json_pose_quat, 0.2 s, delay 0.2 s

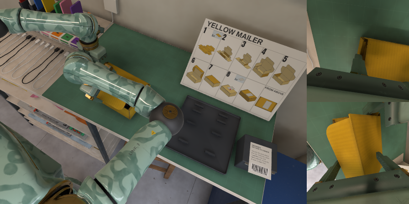R 498 3 112, 42 -1 -91, 91 -1 42, 107. L 576 122 83, 1 -5 -100, -5 -100 5, 0. Base. Camera 171 -353 747, 49 23 -84, 51 -85 7
{"right": {"position": [0.498, 0.003, 0.112], "rotation": [0.156, 0.695, 0.685, 0.150], "gripper": 0.107}, "left": {"position": [0.576, 0.122, 0.083], "rotation": [0.024, 0.999, -0.027, 0.005], "gripper": 0.000}, "base": [0.000, 0.000, 0.000]}

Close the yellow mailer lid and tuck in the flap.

{"right": {"position": [0.527, 0.002, 0.114], "rotation": [0.160, 0.694, 0.686, 0.150], "gripper": 0.106}, "left": {"position": [0.575, 0.123, 0.068], "rotation": [0.019, 0.999, -0.028, -0.001]}}
